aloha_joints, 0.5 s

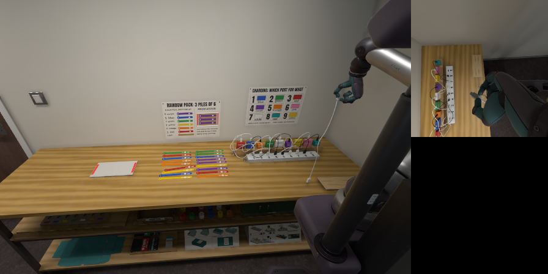R joints 80 37 114 82 133 -105 -33, 466 -82 510, 48 39 -79, -37 -72 -58, 2, tips 19 34 107, 19 57 109, 7 45 62, -10 43 56, -22 42 51. Torso joints 720. Base. Camera -380 531 823, 85 0 -52, 0 -100 0
[1.392, 0.651, 1.983, 1.432, 2.321, -1.828, -0.571, 0.02, 0.019, 0.034, 0.107, 0.019, 0.057, 0.109, 0.007, 0.045, 0.062, -0.010, 0.043, 0.056, -0.022, 0.042, 0.051, 0.720, 0.000, 0.000, 0.000]

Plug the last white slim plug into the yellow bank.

[1.423, 0.697, 2.122, 1.559, 2.150, -1.694, -1.015, 0.00, 0.021, 0.045, 0.101, 0.020, 0.047, 0.103, 0.007, 0.045, 0.062, -0.011, 0.044, 0.055, -0.022, 0.042, 0.051, 0.719, 0.000, 0.000, 0.000]
